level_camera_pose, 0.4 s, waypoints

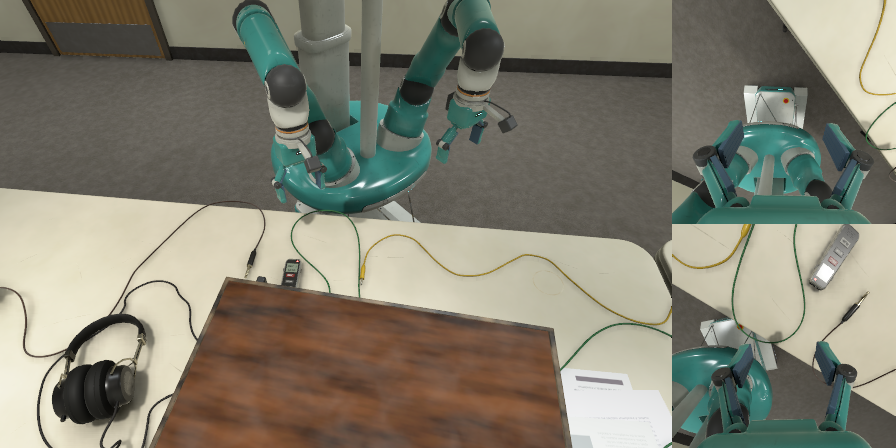R -96 609 631, 3 99 -12, -88 -3 -48, 78. L 255 591 727, 0 100 0, -80 0 -60, 96. Camera 736, -3 75 66, 100 4 0
R476652408503599488412497452078 L564648432500600500420500440096

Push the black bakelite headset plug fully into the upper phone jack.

R464654401502595469403494476054
